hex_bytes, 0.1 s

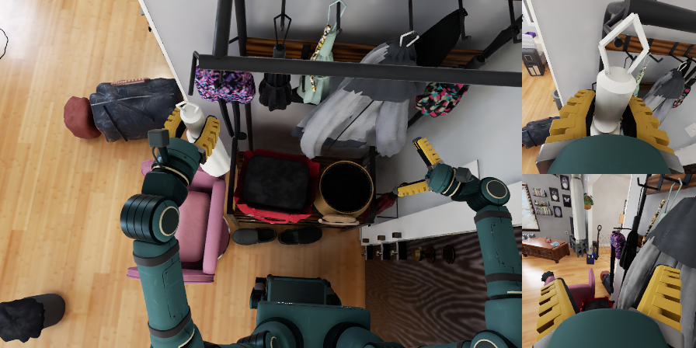R 346 816 221, -92 7 40, 37 -26 89, 87. L -113 597 241, 28 27 92, 96 0 -29, 33. Camera 1778, 0 97 24, 100 0 0

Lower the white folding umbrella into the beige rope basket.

80080080180080080000A7E98107A8800800800BCF
